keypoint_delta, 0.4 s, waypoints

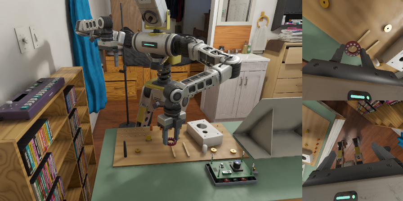R -235 242 1084, 0 100 0, -78 0 63, 110. L 80 480 688, 0 100 0, 83 0 56, 49. Base. Camera 569, 0 40 92, 100 0 0

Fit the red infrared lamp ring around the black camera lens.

R500500500 L633483443483500507519500490 B500500500
